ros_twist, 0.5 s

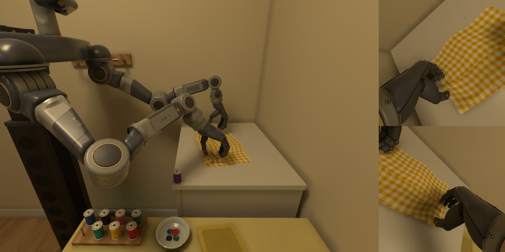R 593 -46 142, 1 1 -100, 99 14 1, 42, tips 15 18 124, 21 75 125, 4 75 126, -13 76 122, -28 78 110. L 620 202 141, -48 -7 -88, -88 3 48, 39, tips 15 -20 125, 21 -73 125, 4 -74 126, -13 -74 122, -28 -76 109. Camera 518 -667 516, -3 92 -39, 100 2 -2

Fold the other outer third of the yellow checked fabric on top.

right_twist: {linear: {x: -0.003, y: -0.002, z: -0.034}, angular: {x: 0.00, y: 0.00, z: 0.00}}
right_gripper: {position: 0.042}
right_thumb: {thumb_x: 0.000, thumb_y: 0.000, thumb_z: 0.000}
right_index: {index_x: 0.000, index_y: 0.000, index_z: 0.000}
right_middle: {middle_x: 0.000, middle_y: 0.000, middle_z: 0.000}
right_ring: {ring_x: 0.000, ring_y: 0.000, ring_z: 0.000}
right_little: {little_x: 0.000, little_y: 0.000, little_z: 0.000}
left_twist: {linear: {x: 0.083, y: 0.011, z: 0.026}, angular: {x: 0.14, y: -0.65, z: 0.20}}
left_gripper: {position: 0.038}
left_thumb: {thumb_x: 0.000, thumb_y: 0.000, thumb_z: 0.000}
left_index: {index_x: 0.000, index_y: 0.000, index_z: 0.000}
left_middle: {middle_x: 0.000, middle_y: 0.000, middle_z: 0.000}
left_ring: {ring_x: 0.000, ring_y: 0.000, ring_z: 0.000}
left_little: {little_x: 0.000, little_y: 0.000, little_z: 0.000}
